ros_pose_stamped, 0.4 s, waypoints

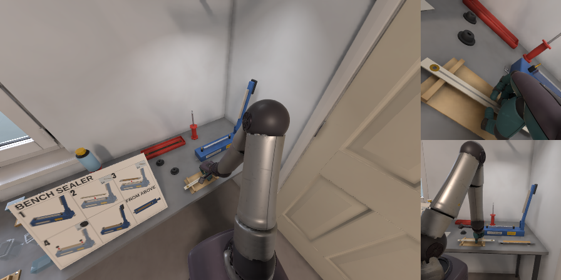R 479 19 749, 7 3 -100, 94 33 7, 7, tips 18 30 106, 18 61 108, 6 44 74, -10 40 66, -22 39 59. Base. Camera 22 129 1461, 71 -22 -67, -29 -96 0
pose: {position: {x: 0.4787, y: 0.0190, z: 0.7493}, orientation: {x: 0.577, y: 0.816, z: 0.030, w: 0.020}}
gripper: {position: 0.0067}
thumb: {thumb_x: 0.0176, thumb_y: 0.0305, thumb_z: 0.1062}
index: {index_x: 0.0181, index_y: 0.0605, index_z: 0.1076}
middle: {middle_x: 0.0065, middle_y: 0.0438, middle_z: 0.0740}
ring: {ring_x: -0.0099, ring_y: 0.0399, ring_z: 0.0656}
little: {little_x: -0.0217, little_y: 0.0386, little_z: 0.0592}
base: {forward: 0.0000, left: 0.0000, turn_left: 0.000}

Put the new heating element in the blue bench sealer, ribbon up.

pose: {position: {x: 0.4785, y: 0.0195, z: 0.7522}, orientation: {x: 0.577, y: 0.816, z: 0.030, w: 0.020}}
gripper: {position: 0.0000}
thumb: {thumb_x: 0.0187, thumb_y: 0.0364, thumb_z: 0.1036}
index: {index_x: 0.0193, index_y: 0.0533, index_z: 0.1052}
middle: {middle_x: 0.0065, middle_y: 0.0439, middle_z: 0.0688}
ring: {ring_x: -0.0098, ring_y: 0.0403, ring_z: 0.0605}
little: {little_x: -0.0201, little_y: 0.0394, little_z: 0.0549}
base: {forward: -0.0001, left: 0.0001, turn_left: 0.000}
